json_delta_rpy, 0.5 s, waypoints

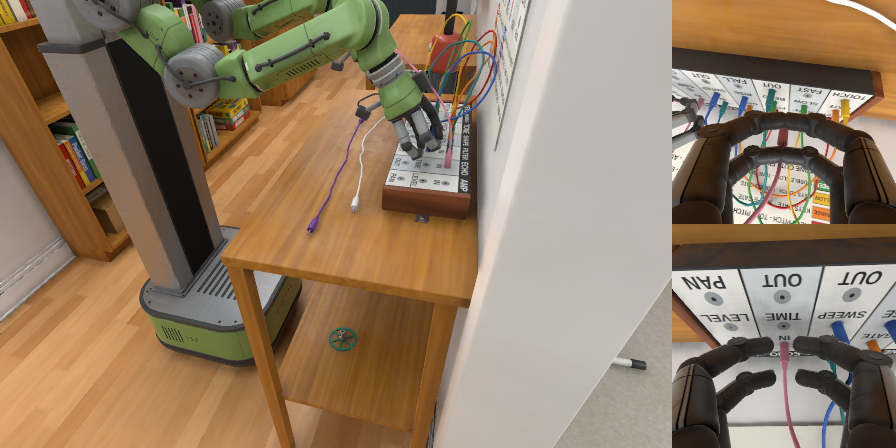R 661 -123 840, 55 0 -84, 0 100 0, 16, tips 19 -16 131, 18 16 131, -18 18 131, -18 -16 131. L 558 91 885, 70 -12 -70, 2 99 -15, 0, tips 18 5 131, 18 -4 132, -18 -8 129, -18 3 129. Base. Camera 687 -801 1183, -25 75 -61, 96 28 -4

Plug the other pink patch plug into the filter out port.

{"right": {"position": {"x": -89.8, "y": -19.7, "z": 8.8}, "rotation": {"roll": -2.7, "pitch": 2.8, "yaw": 6.6}, "thumb": {"thumb_x": -0.3, "thumb_y": 0.0, "thumb_z": 0.8}, "index": {"index_x": 0.0, "index_y": 0.3, "index_z": 0.3}, "middle": {"middle_x": 0.0, "middle_y": -2.0, "middle_z": 0.0}, "ring": {"ring_x": 0.0, "ring_y": -0.3, "ring_z": 0.5}}, "left": {"position": {"x": -7.4, "y": -69.3, "z": 2.2}, "rotation": {"roll": 1.9, "pitch": 11.7, "yaw": -0.4}, "thumb": {"thumb_x": 0.0, "thumb_y": -19.3, "thumb_z": -16.5}, "index": {"index_x": 0.0, "index_y": 30.1, "index_z": -27.0}, "middle": {"middle_x": 0.0, "middle_y": 24.1, "middle_z": -19.4}, "ring": {"ring_x": 0.0, "ring_y": -23.4, "ring_z": -20.5}}, "base": {"forward": 0.1, "left": -0.1, "turn_left": 0.0}}
